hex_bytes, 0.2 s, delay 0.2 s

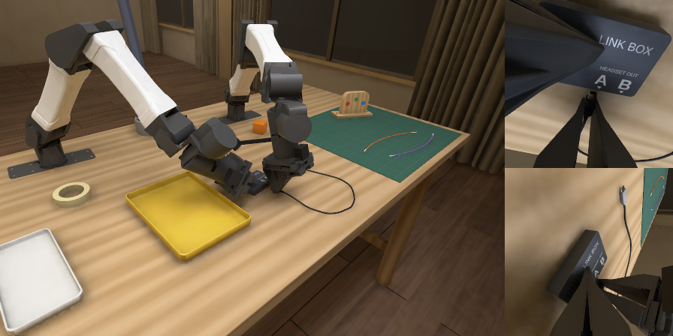R 13 415 653, 77 54 33, 43 -83 36, 0. L 76 426 624, 22 96 -16, 60 0 80, 10. Camera 441, 2 51 86, 100 -4 0

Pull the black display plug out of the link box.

8008018008057FB810FFFA998E872D752A848F2FF4
